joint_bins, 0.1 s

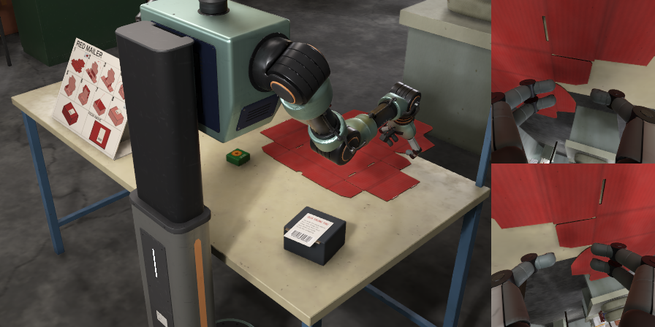R joints 32 -10 63 1 -73 -82, 663 -105 65, 35 20 -92, 3 98 22, 44, tips 0 -31 129, 12 30 130, -12 30 130. L joints 35 7 58 20 -75 -95, 675 248 65, 33 -22 -92, 3 97 -22, 44, tips 0 31 130, 12 -30 130, -12 -30 131. Torso joints 766. Base. Camera -774 -1050 1048, 56 64 -52, 75 -66 -3

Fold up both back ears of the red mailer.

129 128 117 129 138 128 89 128 128 128 128 128 128 128 128 128 130 127 116 128 137 125 88 128 128 128 128 128 128 128 128 128 128 128 128 128
